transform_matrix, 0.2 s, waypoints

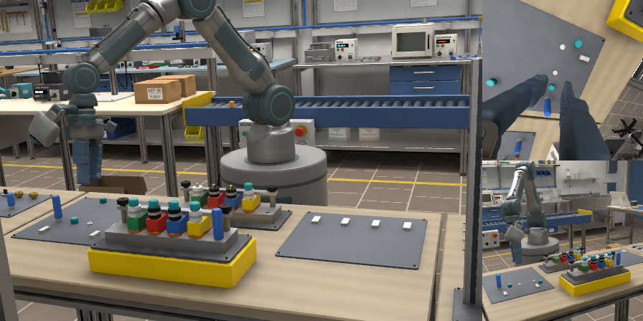R 506 -398 120, 17 -2 -99, 97 -16 17, 27. Base. Camera 1765 272 496, -95 -20 -25, -19 98 -6
matrix: 0.159 0.972 0.171 0.506 0.987 -0.158 -0.019 -0.398 0.008 0.172 -0.985 0.120; gripper: 0.027
base: 0.000 0.000 0.000

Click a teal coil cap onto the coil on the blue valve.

matrix: 0.153 0.968 0.199 0.509 0.988 -0.148 -0.038 -0.435 -0.008 0.202 -0.979 0.092
